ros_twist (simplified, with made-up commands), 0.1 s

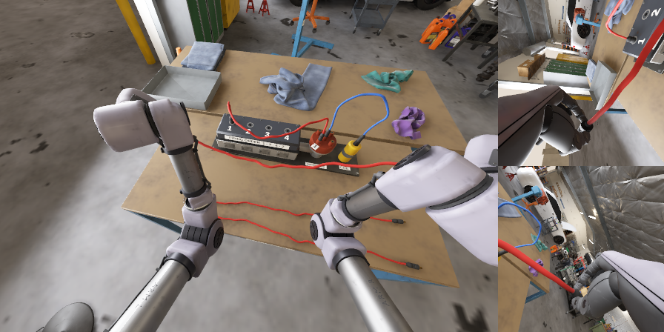R 383 -424 421, 13 -68 -72, 77 -39 51, 2, tips 14 34 124, 21 58 125, 5 45 63, -12 43 56, -28 40 51. L 573 304 362, 23 67 -71, -97 17 -16, 3, tips 15 -34 123, 21 -59 124, 5 -45 62, -12 -43 56, -28 -41 51. Base. Head 0 59. Camera 227 1 697, 51 0 -86, 0 -100 0

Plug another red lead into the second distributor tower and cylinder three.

right_twist: {linear: {x: 0.000, y: 0.000, z: 0.000}, angular: {x: 0.00, y: 0.00, z: 0.00}}
right_gripper: {position: 0.000}
right_thumb: {thumb_x: 0.000, thumb_y: 0.000, thumb_z: 0.000}
right_index: {index_x: 0.000, index_y: 0.000, index_z: 0.000}
right_middle: {middle_x: 0.000, middle_y: 0.000, middle_z: 0.000}
right_ring: {ring_x: 0.000, ring_y: 0.000, ring_z: 0.000}
right_little: {little_x: 0.000, little_y: 0.000, little_z: 0.000}
left_twist: {linear: {x: 0.000, y: 0.000, z: 0.000}, angular: {x: 0.00, y: 0.00, z: 0.00}}
left_gripper: {position: 0.000}
left_thumb: {thumb_x: 0.000, thumb_y: 0.000, thumb_z: 0.000}
left_index: {index_x: 0.000, index_y: 0.000, index_z: 0.000}
left_middle: {middle_x: 0.000, middle_y: 0.000, middle_z: 0.000}
left_ring: {ring_x: 0.000, ring_y: 0.000, ring_z: 0.000}
left_little: {little_x: 0.000, little_y: 0.000, little_z: 0.000}
cmd_vel: {linear: {x: 0.001, y: -0.151}, angular: {z: 0.09}}
head: {pan: 0.00, tilt: 0.00}
